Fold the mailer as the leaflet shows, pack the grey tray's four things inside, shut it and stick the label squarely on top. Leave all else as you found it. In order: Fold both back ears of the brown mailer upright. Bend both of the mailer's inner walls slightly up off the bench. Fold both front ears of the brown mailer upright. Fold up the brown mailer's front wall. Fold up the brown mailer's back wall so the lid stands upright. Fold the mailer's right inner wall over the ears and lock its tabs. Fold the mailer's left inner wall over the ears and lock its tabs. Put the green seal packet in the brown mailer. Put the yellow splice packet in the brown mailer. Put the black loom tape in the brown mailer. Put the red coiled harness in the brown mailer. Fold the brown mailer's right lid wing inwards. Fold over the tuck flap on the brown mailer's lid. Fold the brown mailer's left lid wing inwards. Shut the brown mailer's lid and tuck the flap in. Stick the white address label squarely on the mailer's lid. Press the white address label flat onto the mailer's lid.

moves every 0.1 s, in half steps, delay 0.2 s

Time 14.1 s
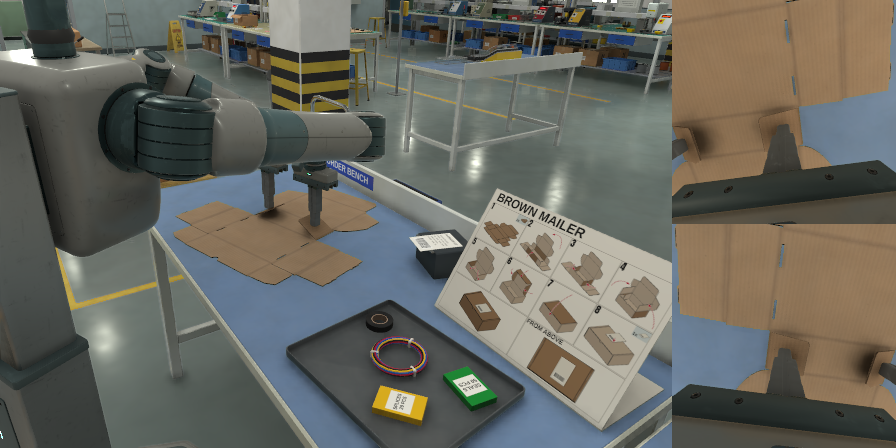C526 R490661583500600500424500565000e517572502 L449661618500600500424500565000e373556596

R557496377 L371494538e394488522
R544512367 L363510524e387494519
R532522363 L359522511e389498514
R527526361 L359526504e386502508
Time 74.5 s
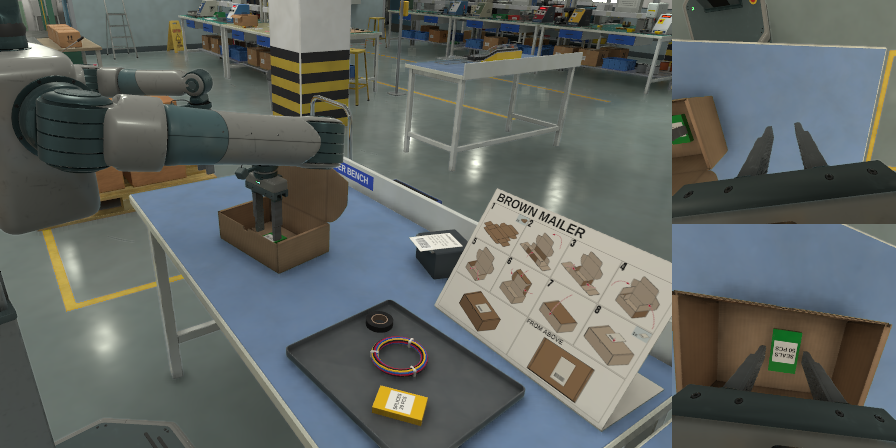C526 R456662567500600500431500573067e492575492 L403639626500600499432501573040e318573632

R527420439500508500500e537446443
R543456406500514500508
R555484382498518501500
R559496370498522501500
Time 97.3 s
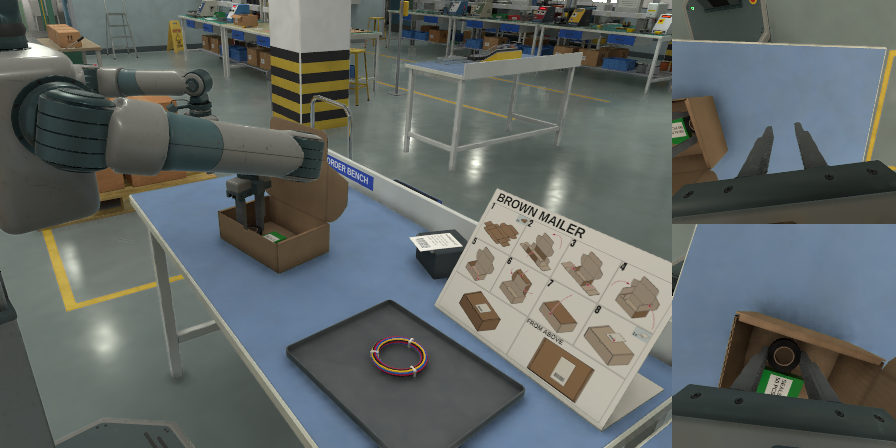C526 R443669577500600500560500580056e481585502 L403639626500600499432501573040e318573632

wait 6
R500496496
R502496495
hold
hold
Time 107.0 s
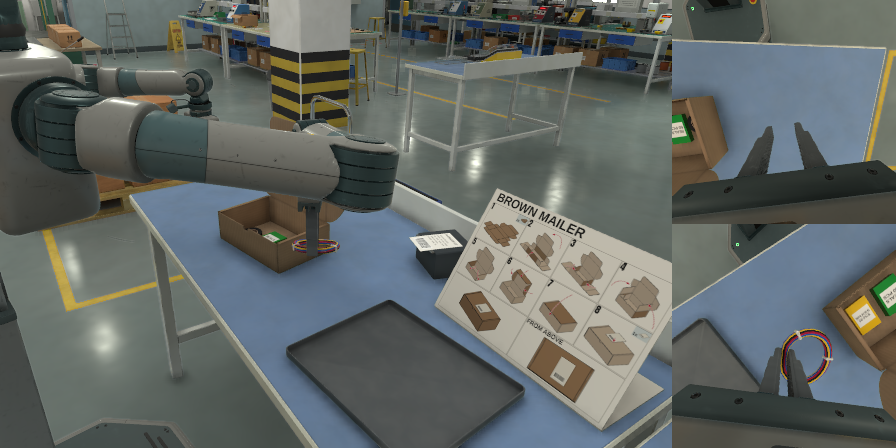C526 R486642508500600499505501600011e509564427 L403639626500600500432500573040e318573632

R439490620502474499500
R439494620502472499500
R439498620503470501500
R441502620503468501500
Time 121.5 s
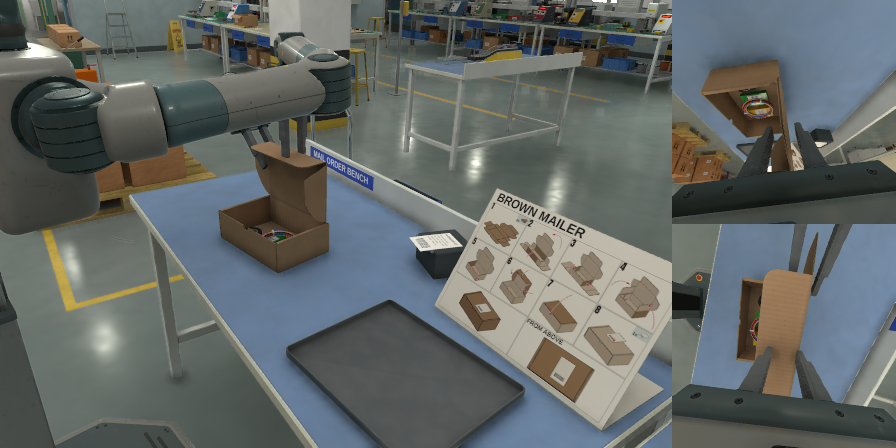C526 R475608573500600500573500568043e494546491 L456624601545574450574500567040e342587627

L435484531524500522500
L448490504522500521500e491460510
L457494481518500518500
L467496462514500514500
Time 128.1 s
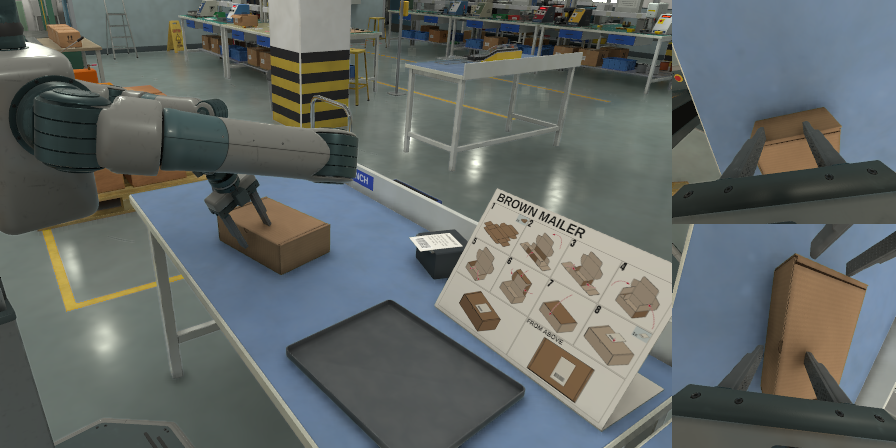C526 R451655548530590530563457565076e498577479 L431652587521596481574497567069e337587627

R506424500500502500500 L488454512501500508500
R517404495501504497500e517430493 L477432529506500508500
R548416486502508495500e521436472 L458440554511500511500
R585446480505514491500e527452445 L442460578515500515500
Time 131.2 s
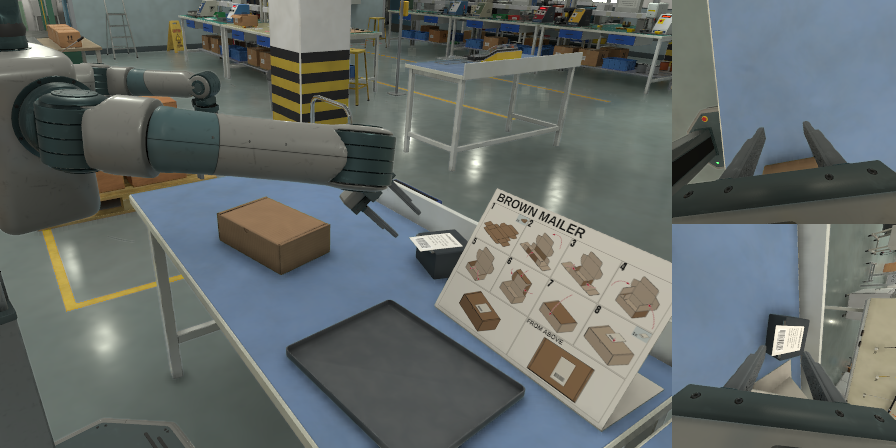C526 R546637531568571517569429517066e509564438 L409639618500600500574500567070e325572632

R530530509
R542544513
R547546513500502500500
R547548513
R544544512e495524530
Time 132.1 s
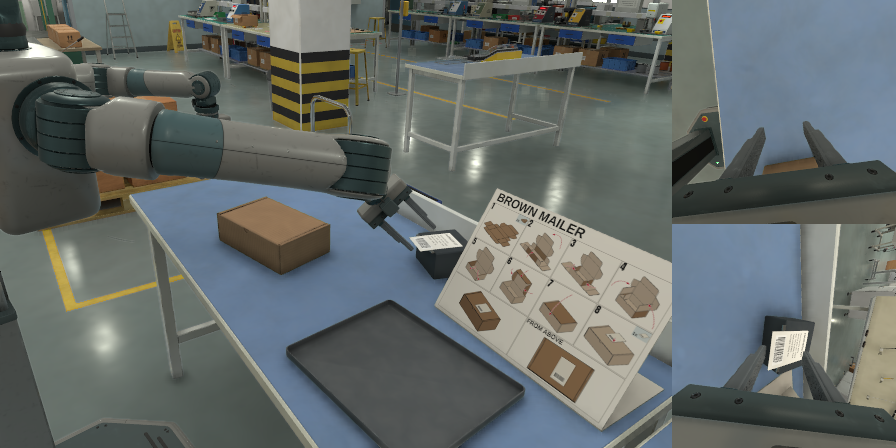C526 R558649534568571516569430517066e508570444 L409639618500600500574500567070e325572632

hold
hold
R499498498500500500460
R499498498500500500460
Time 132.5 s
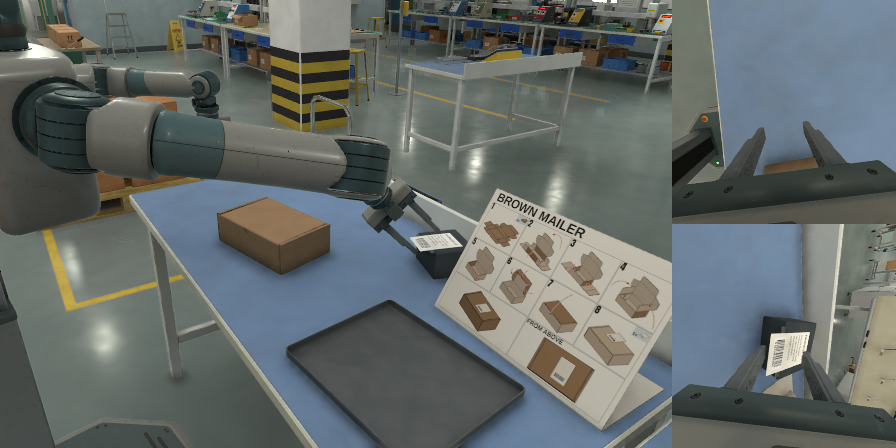C526 R560651535569571517569429517066e508571445 L409639617500600500574500567070e325572632

R497498499500500500460
R500496500500500500468
hold
hold
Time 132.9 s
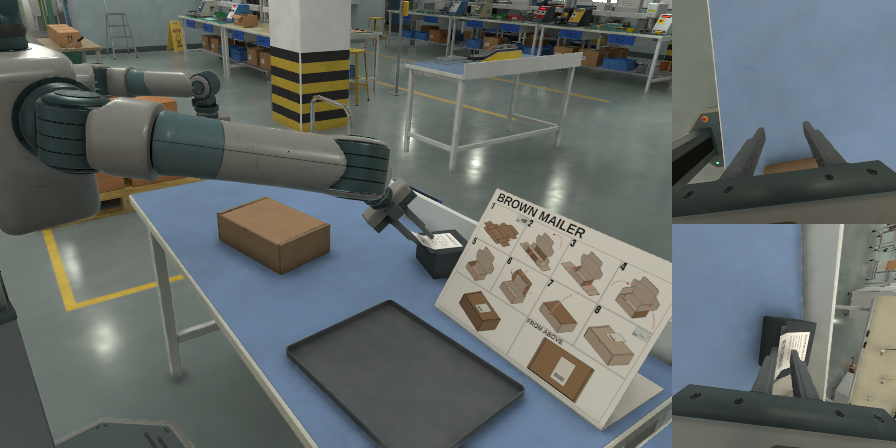C526 R560651535568571517569430517023e508571445 L409639618500600500574500567070e325572632

hold
hold
R497494499
R497486499
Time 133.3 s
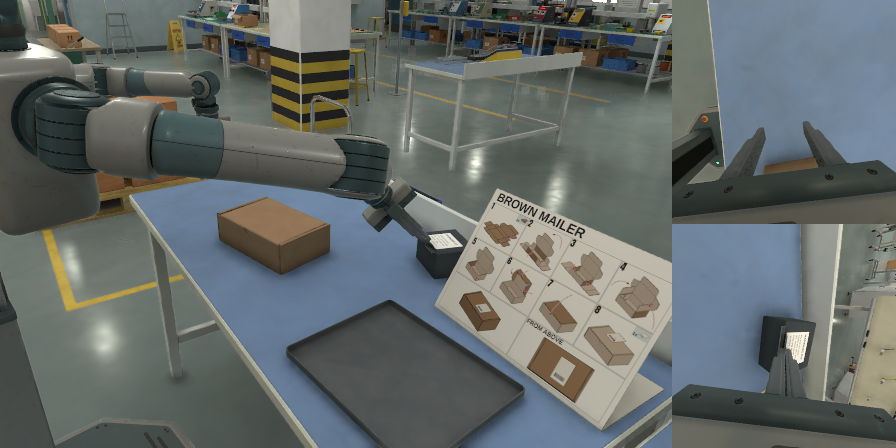C526 R560651535568571516569430517000e508571445 L409639618500600500574500567070e325572632

R499476498501500497500
R502468499502500495500
R506458500503500492500
R512448502502500490500
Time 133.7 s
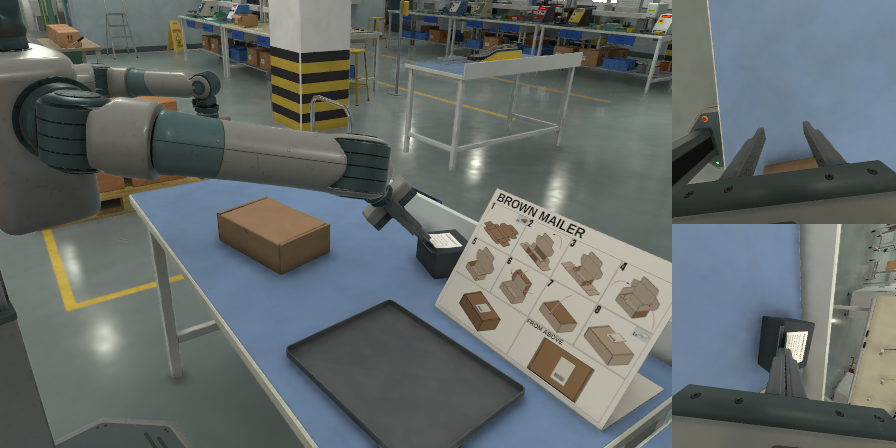C526 R560649535569571517569429517000e508570445 L409639618500600499574500567070e325572632

R520436502503500486500
R526426506502500484500
R523412508503498486500
R507404512504496488500e504458498
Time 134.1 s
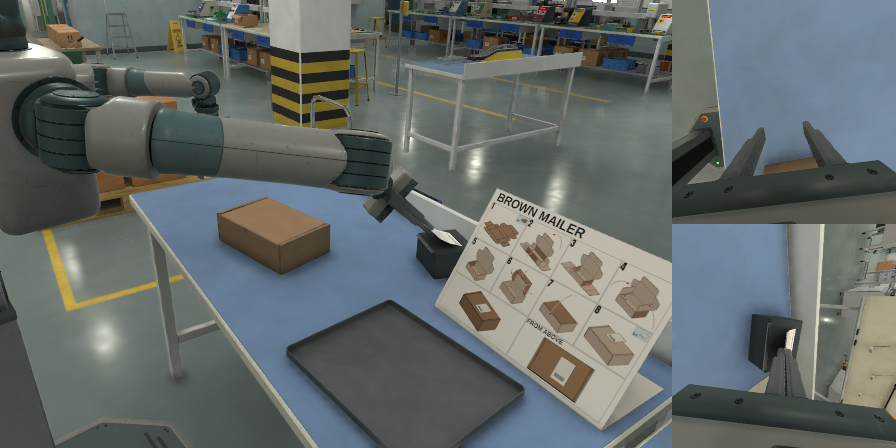C526 R563640536573566518564425516000e509567443 L409639618500600500574500567070e325572632

R463422520503490492500
R416454526502486495500
R380484530499482498500
R368496531500484500500
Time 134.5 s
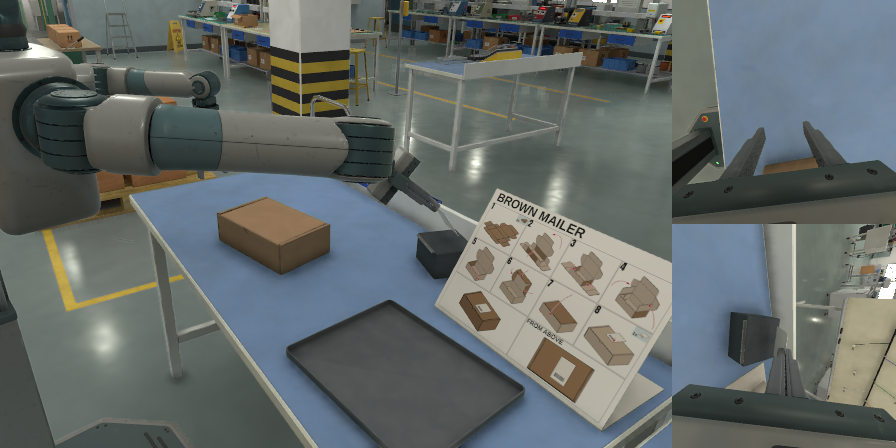C526 R564627538576561521559421516000e509561442 L409639618500600500574500567070e325572632

R363500529500484500500
R360500528500484500500e497508534
R360500528500484500500e496504543
R360500528498482501500
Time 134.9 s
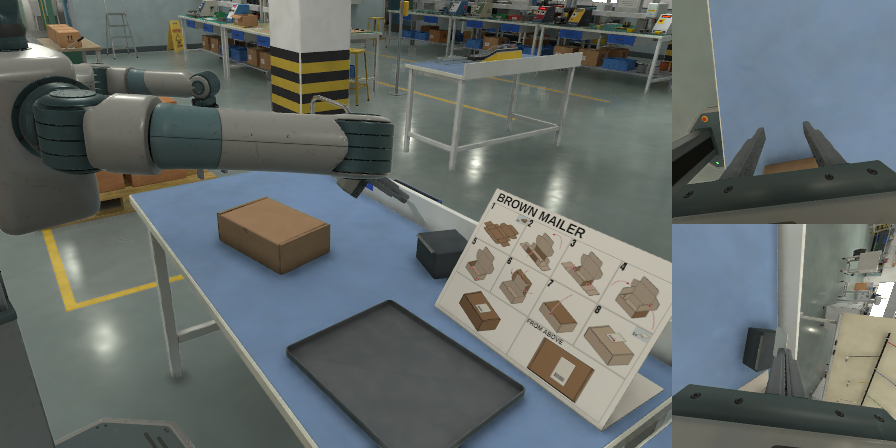C526 R540626543574560529556420522000e509562445 L409639618500600499574500567070e325572632

R360500528498480501500
R360500528499478503500
R360500528501476502500
R362498527501476502500e487510562
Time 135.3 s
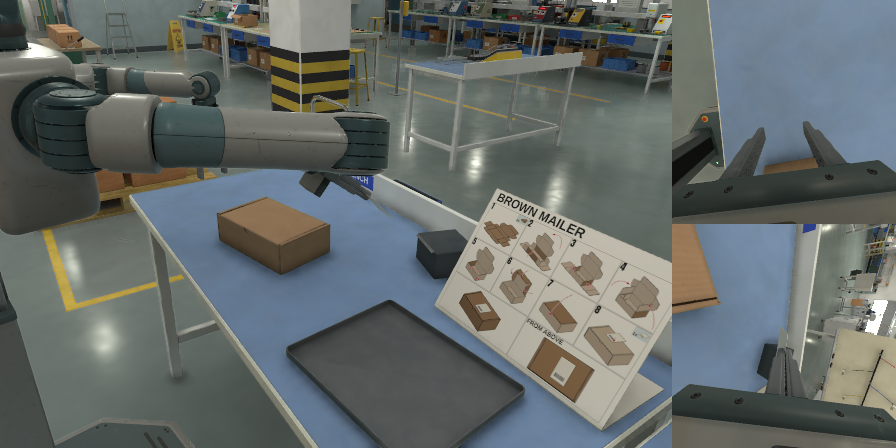C526 R516626548571561536554420528000e508563453 L409639618500600499574500567070e325572632

R360498528500476500500
R359500526498478501500
R359502526498478501500
R359504526498480501500
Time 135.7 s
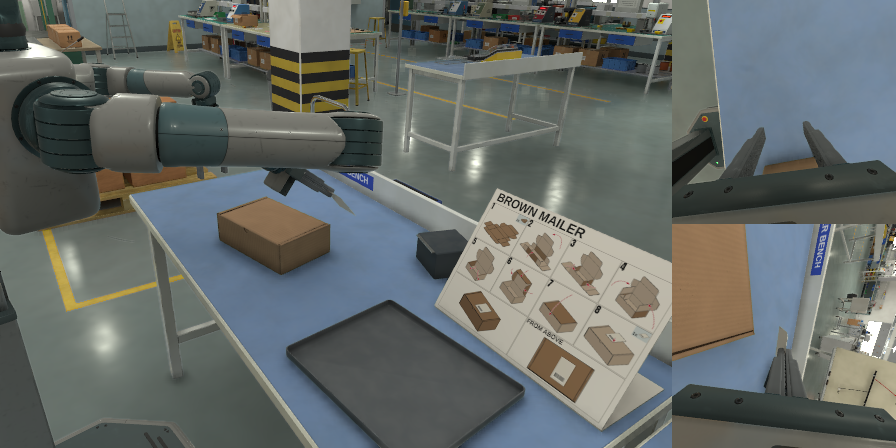C526 R496626553565561545550421534000e506565460 L409639618500600500574500567070e325572632

R360506528501480502500e460506603
R367508525501482502500e455476612
R406506518500486500500e464466586
Re479476548
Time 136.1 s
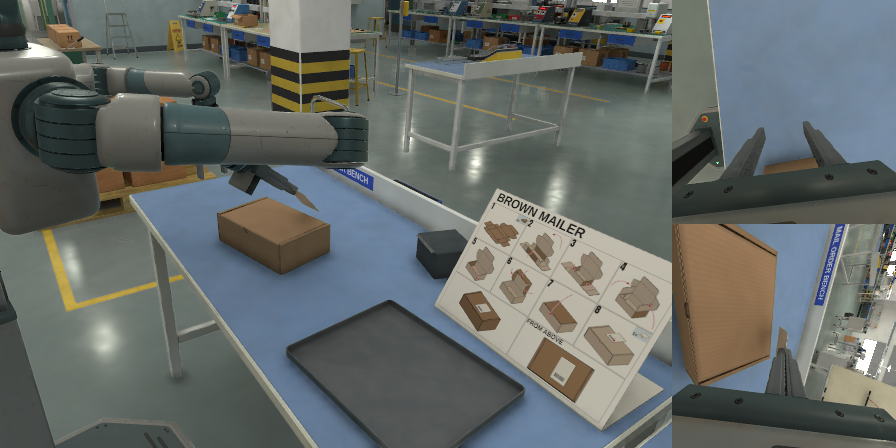C526 R472627557559562552546421541000e501568476 L409639618500600500574500567070e325572632

hold
hold
R500498496501500502500
hold
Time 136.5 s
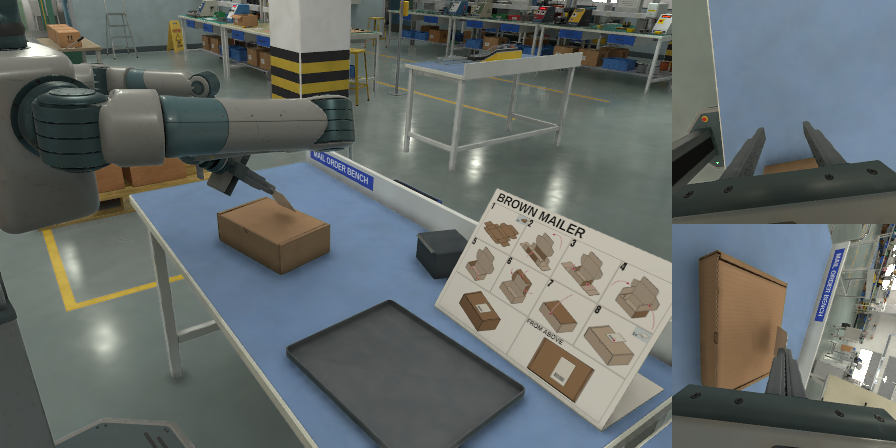C526 R460627560556561555543421544000e496564487 L409639618500600499574500567070e325572632

R497510499
R497530499500498500500
R497544497
R492546490
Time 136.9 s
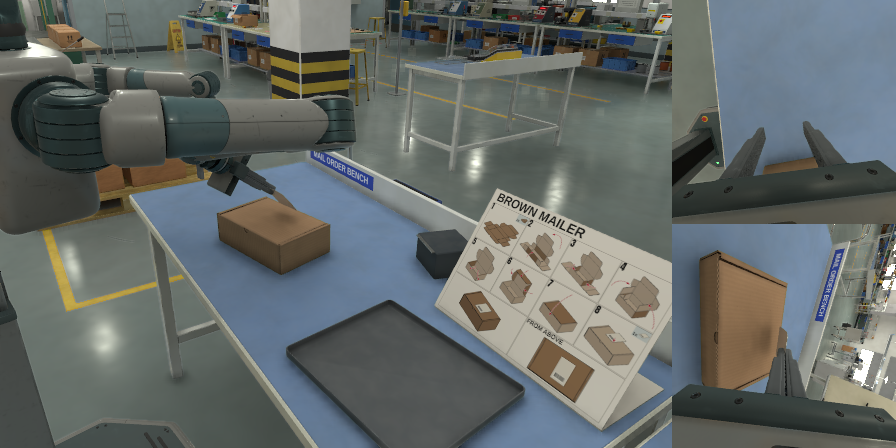C526 R460628560556562556544421543000e496564487 L409639618500600499574500567070e325572632

R488542486
R483540481
R483542481
R483544481
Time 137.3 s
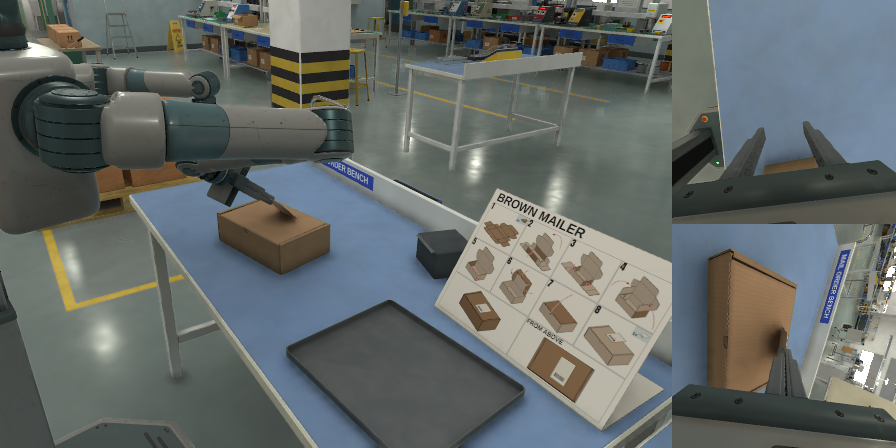C526 R459636559555562556543421544000e495571487 L409639618500600499574500567070e325572632

R488540486e490526506
R491538489e492516508
R494526492e496506506
Re497502503
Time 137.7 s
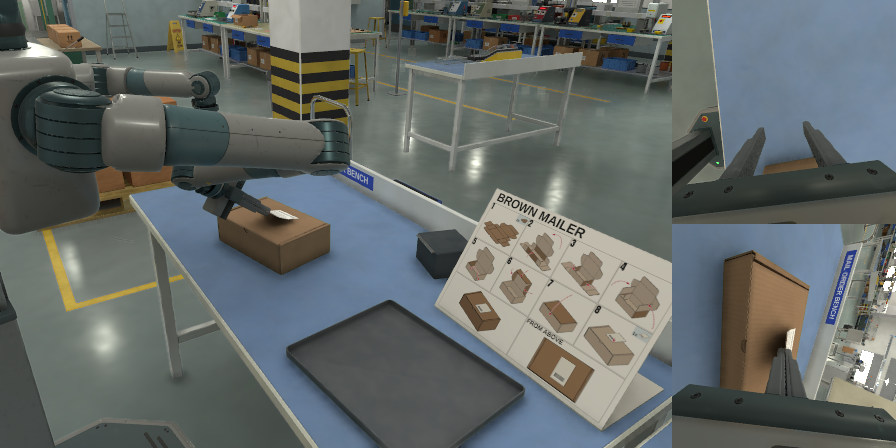C526 R457643556555562556543421544000e493577488 L409639618500600499574500567070e325572632

R498506496500500500512
hold
hold
hold
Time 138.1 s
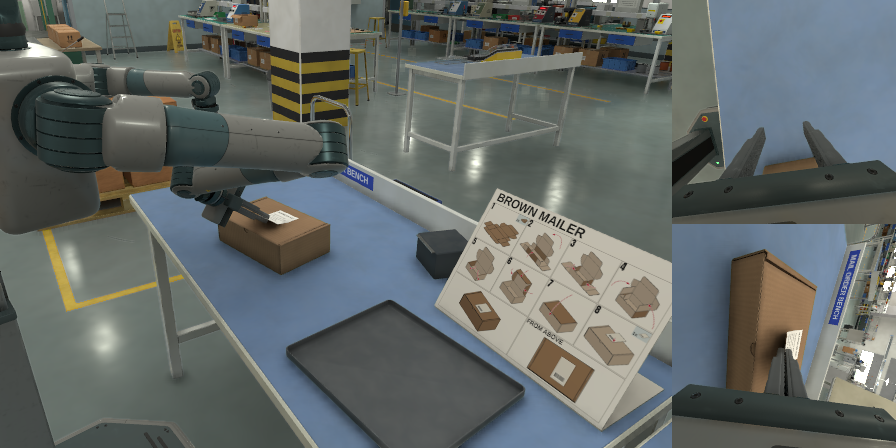C526 R456646556555561556543421544013e493577489 L409639618500600499574500567070e325572632

hold
hold
hold
hold
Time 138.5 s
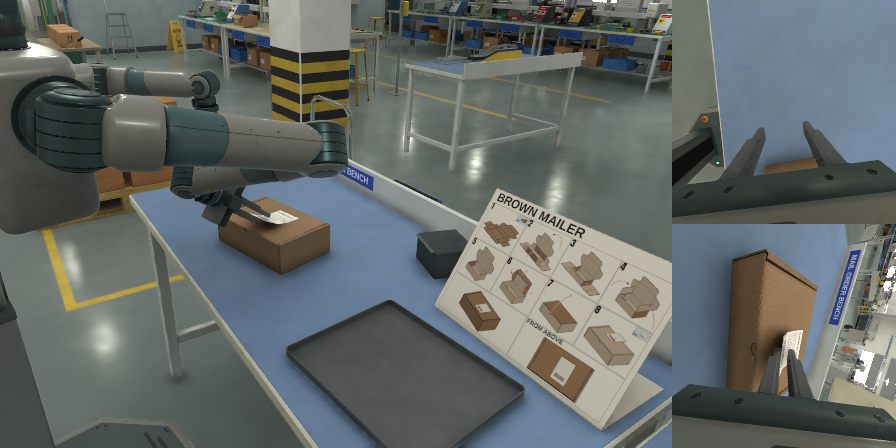C526 R456646556555562556543421544012e493577489 L409639618500600499574500567070e325572632

R500498496
hold
hold
hold
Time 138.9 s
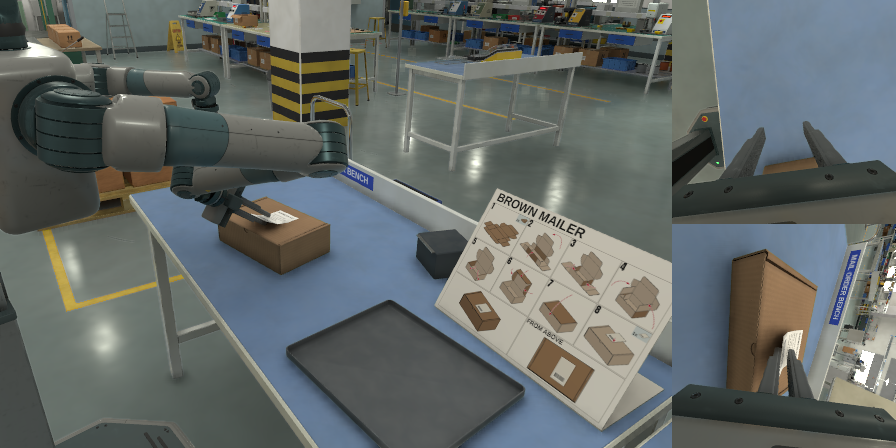C526 R456646556555562556543421544012e493577489 L409639618500600499574500567070e325572632

R493490488
R485484480
R473478472495500504500e499476513
R473476470490500508500e500452520
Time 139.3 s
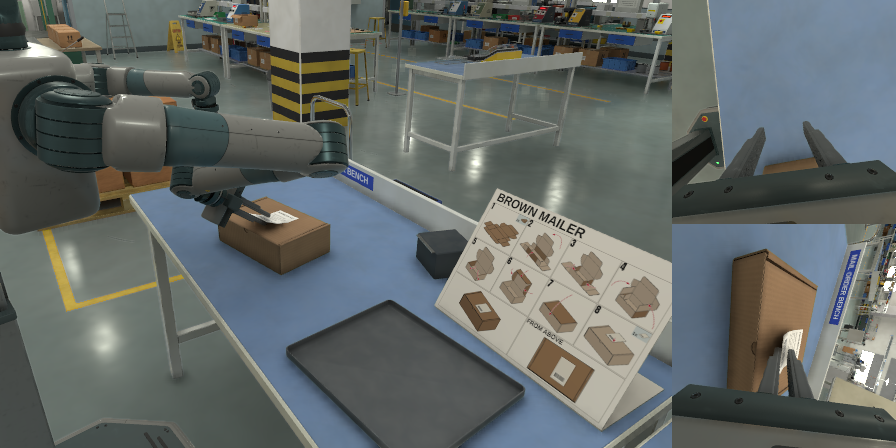C526 R455645554555562556543421544012e493577489 L409639618500600499574500567070e325572632

R489482489486500514500e509436507
R513494510484500518500
R533510527482502520500
R539520536484500518500
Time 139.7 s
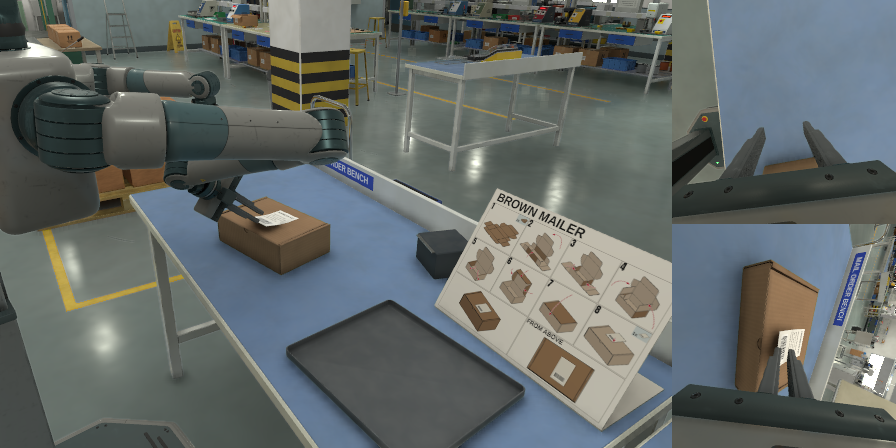C526 R452643552552567553547426548012e493571491 L409639618500600499574500567070e325572632

R528530525488500514500
R514530514
R503522501
hold
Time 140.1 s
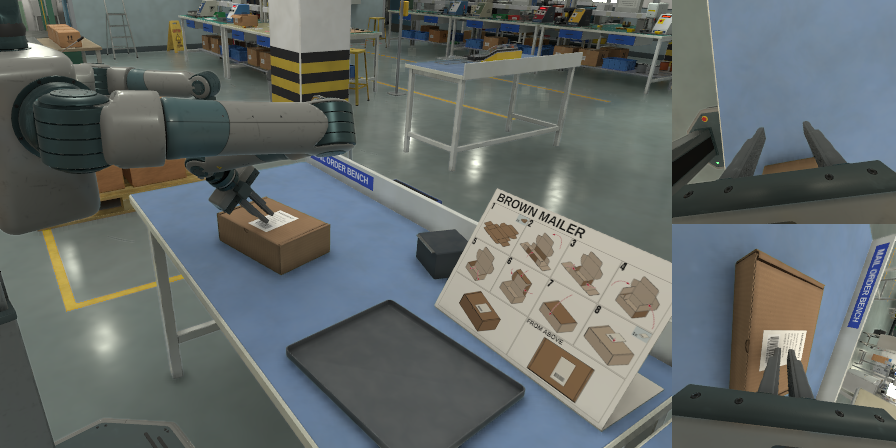C526 R458647557545577546554436554012e496566487 L409639618500600499574500567070e325572632

R501494497
R505484502
R527480523
R546486544e506476493
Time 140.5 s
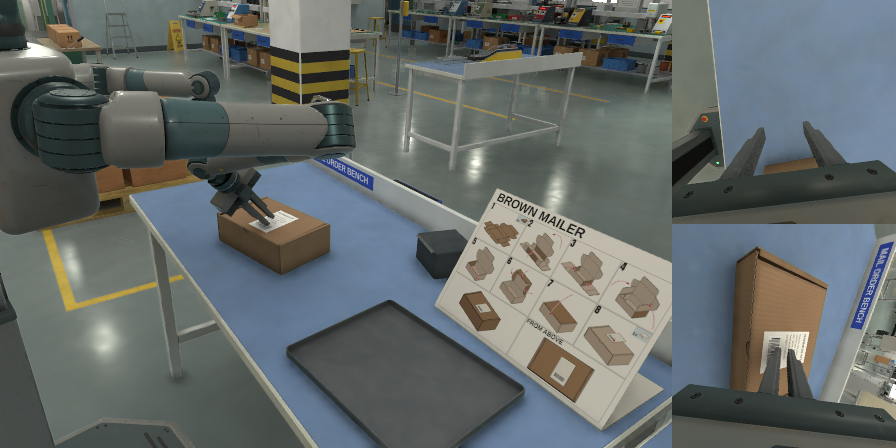C526 R458648557545577546554436555012e496567486 L409639618500600500574500567070e325572632

R545502542e503486497
R525516524
R507518506
R499508498
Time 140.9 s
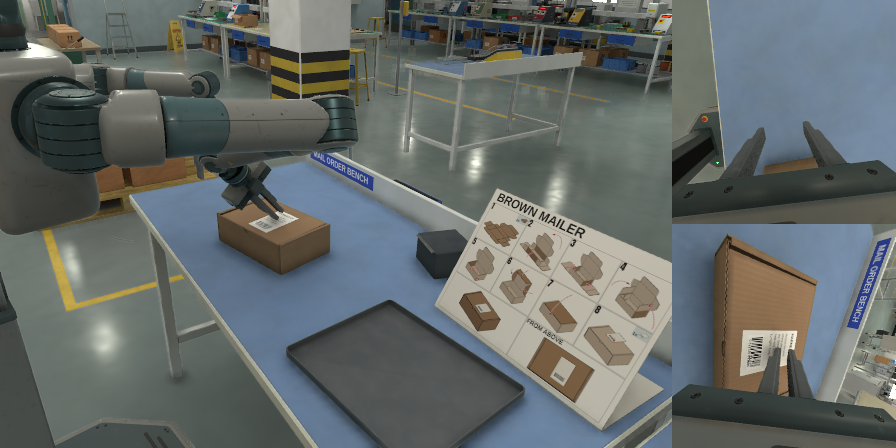C526 R465647564545577545554436555012e497564486 L409639618500600499574500567070e325572632

R499494498
R505484502
R525482524
R546486544
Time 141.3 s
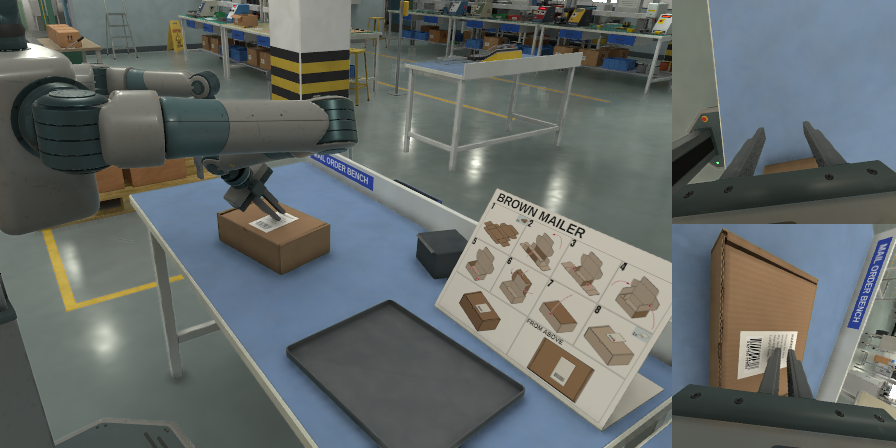C526 R465648564545577546554436555012e497564486 L409639618500600500574500567070e325572632

R543502541
R527516523
R509518505
hold
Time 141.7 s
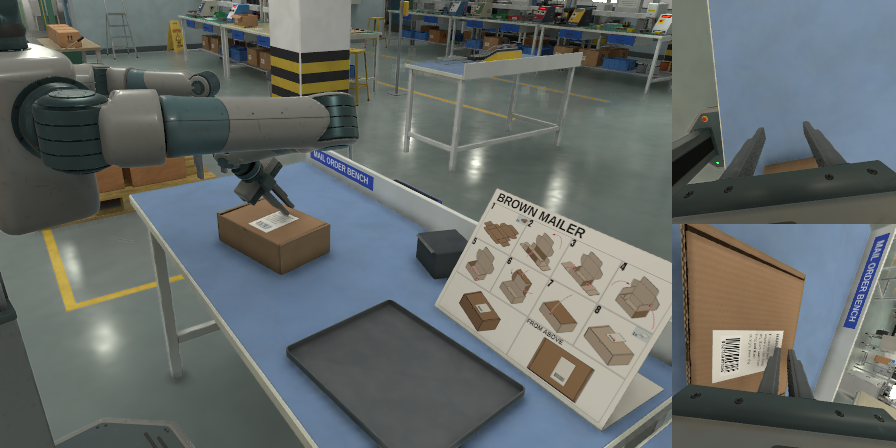C526 R471647570545577546554436555012e497562485 L409639618500600499574500567070e325572632

hold
hold
hold
R499486498
R498466496e501470502
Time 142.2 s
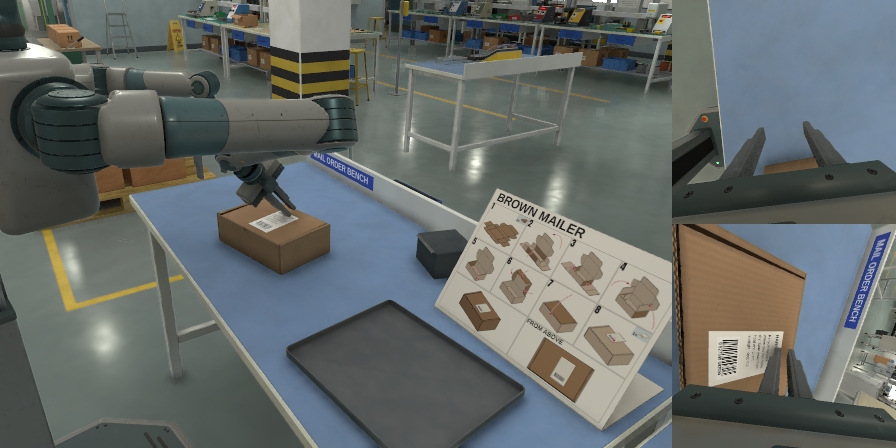C526 R472648571545577546554436554011e497564485 L409639618500600500574500567070e325572632

R491440489
R483424479
R476418473
R473416472
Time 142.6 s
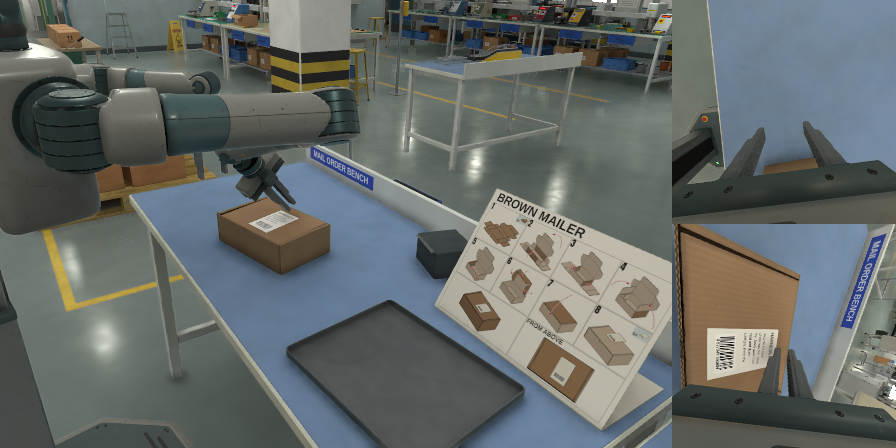C526 R471640570545577546554436555012e498558485 L409639618500600499574500567070e325572632

R473416472
R473416472500500500540e497442497
R475416471500500500540
R475420471500500500540
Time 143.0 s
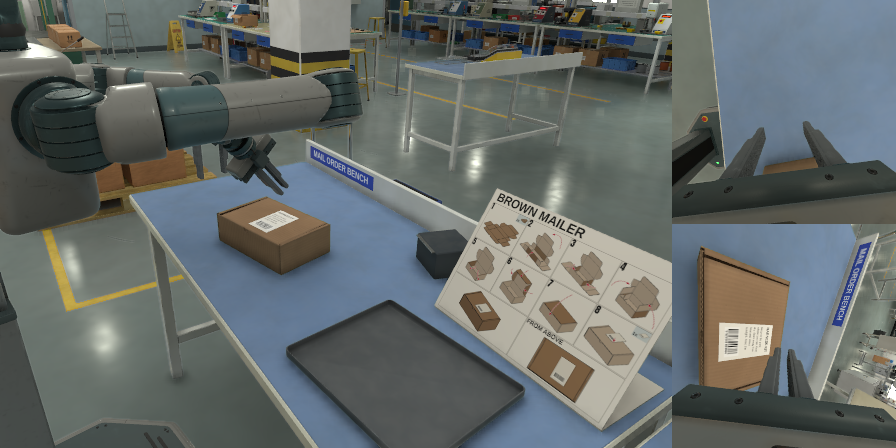C526 R466626566545577546554436555025e498549483 L409639618500600499574500567070e325572632

R482444477500500500537
hold
hold
hold
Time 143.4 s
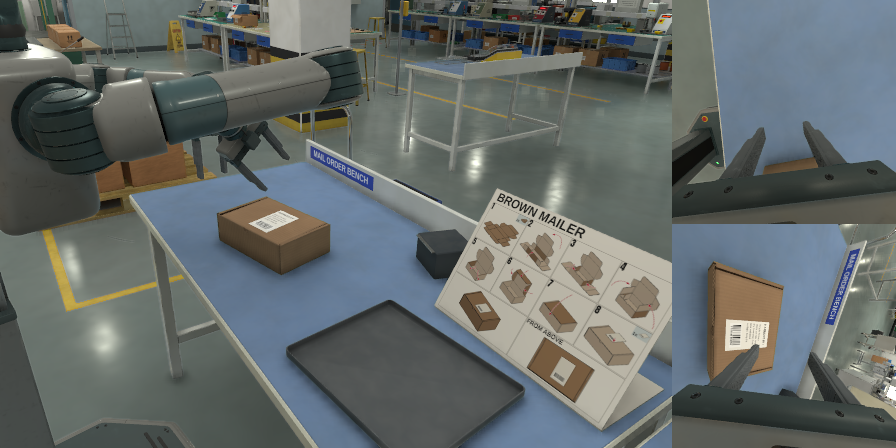C526 R463616562545577546554436555090e498541482 L409639618500600499574500567070e325572632

hold
hold
hold
hold
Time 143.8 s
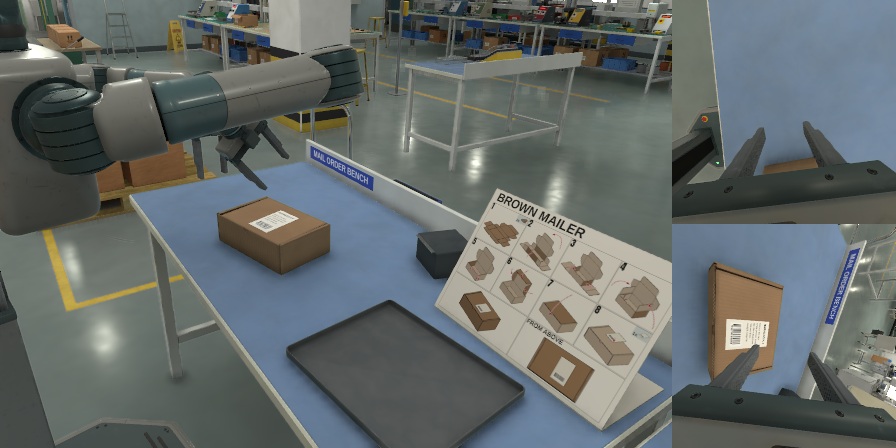C526 R463616562545577546554436555090e498541482 L409639618500600499574500567070e325572632

hold
hold
hold
hold
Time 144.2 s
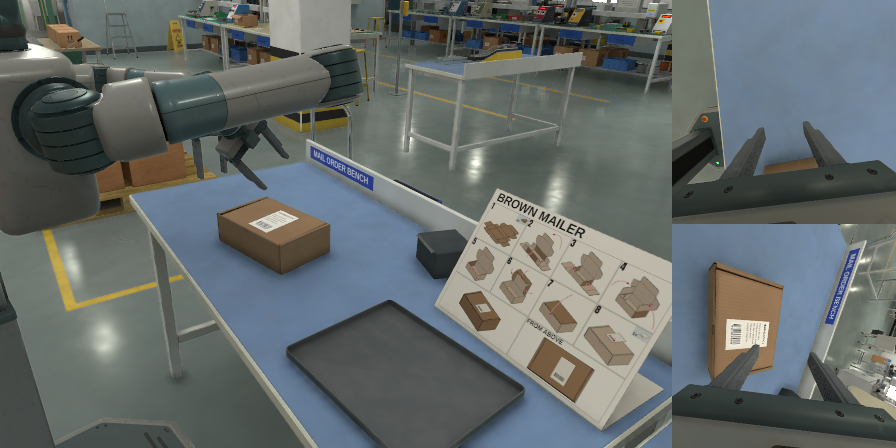C526 R463616562545577546554436555090e498541482 L409639618500600499574500567070e325572632

hold
hold
hold
hold
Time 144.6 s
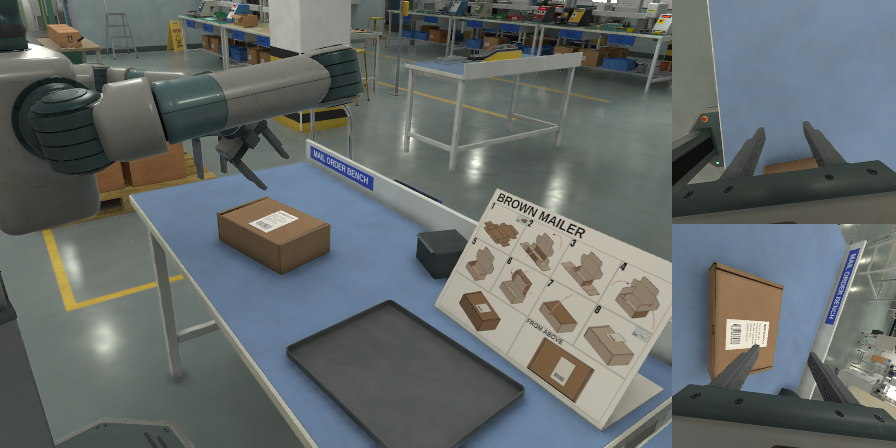C526 R463616562545577546554436555090e498541482 L409639618500600499574500567070e325572632

done
